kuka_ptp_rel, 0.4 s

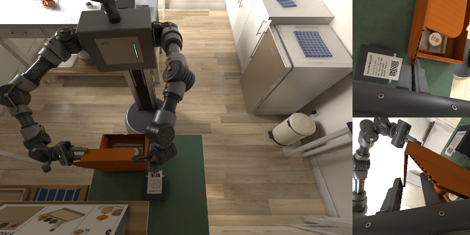R joints 80 43 -115 72 36 53 -33, 632 -179 246, 10 99 0, 61 -6 -79, 32. L joints 105 6 -130 46 -43 58 -124, 698 99 232, -5 -46 -88, -99 10 0, 2. Torso joints 762. Base. Camera 866 224 994, -45 5 -89, 10 100 0

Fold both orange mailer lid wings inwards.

R: PTP_REL {A1 4.25, A2 2.02, A3 -5.35, A4 -3.85, A5 2.37, A6 6.56, A7 0.43}
R: GRIP(32.0)
L: PTP_REL {A1 -0.03, A2 0.14, A3 0.08, A4 0.16, A5 0.01, A6 -0.13, A7 -0.05}
L: GRIP(4.3)
